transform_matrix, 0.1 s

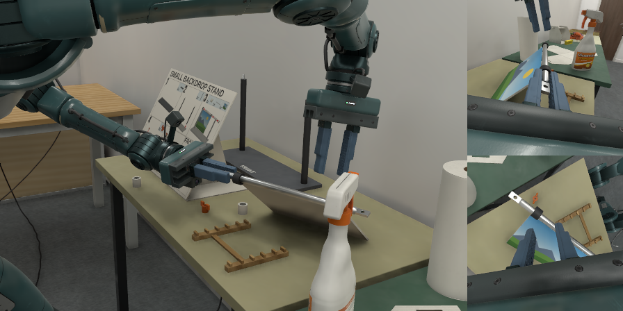R 531 -159 174, -23 -11 -97, -95 26 19, 31. L 436 20 119, 41 -91 0, -90 -40 -17, 12. Base. Camera -23 -804 465, 47 82 -31, 87 -49 2
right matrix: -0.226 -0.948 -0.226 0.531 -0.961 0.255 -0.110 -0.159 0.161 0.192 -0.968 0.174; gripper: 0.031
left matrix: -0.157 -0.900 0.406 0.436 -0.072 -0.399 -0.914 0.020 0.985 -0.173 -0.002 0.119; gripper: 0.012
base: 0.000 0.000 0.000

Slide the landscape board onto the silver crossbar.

right matrix: -0.628 -0.770 -0.112 0.522 -0.769 0.636 -0.067 -0.153 0.122 0.044 -0.992 0.175
left matrix: -0.270 -0.873 0.406 0.436 -0.116 -0.389 -0.914 0.019 0.956 -0.294 0.004 0.120; gripper: 0.000
